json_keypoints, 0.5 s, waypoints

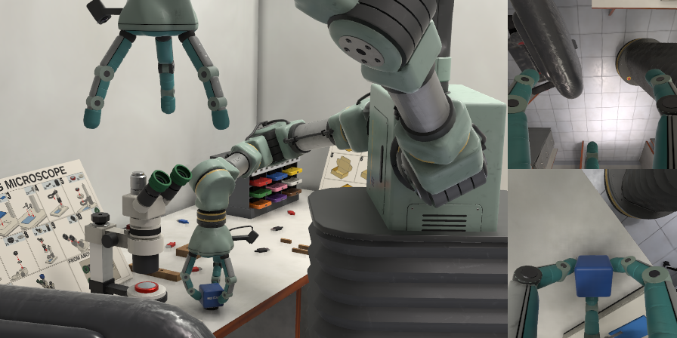R 402 -238 35, 0 0 -100, 21 98 0, 43, tips 0 -30 146, 28 17 146, -24 13 145. L 426 420 506, -1 0 -100, 0 -100 0, 142, tips 0 82 147, 71 -41 147, -71 -41 147. Base. Camera 317 1349 638, 0 -98 -21, -100 0 2
{"right": {"points": [401.7, -237.7, 154.8, 395.3, -269.0, 34.9, 408.4, -207.1, 34.8], "thumb": [0.0, -29.8, 145.8], "index": [27.6, 17.0, 146.1], "middle": [-23.6, 12.6, 145.0]}, "left": {"points": [427.6, 419.6, 625.6, 426.4, 338.9, 505.3, 426.4, 501.0, 505.8], "thumb": [0.0, 82.0, 146.6], "index": [71.1, -41.1, 146.5], "middle": [-71.1, -41.0, 146.5]}, "base": [0.0, 0.0, 0.000]}

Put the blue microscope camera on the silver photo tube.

{"right": {"points": [401.5, -238.0, 170.6, 396.7, -262.0, 50.6, 406.8, -214.6, 50.6], "thumb": [0.0, -14.0, 139.8], "index": [6.9, 3.5, 136.4], "middle": [-5.7, 4.6, 137.0]}, "left": {"points": [427.5, 419.7, 625.6, 426.3, 339.0, 505.3, 426.3, 501.1, 505.9]}, "base": [0.0, 0.1, 0.000]}
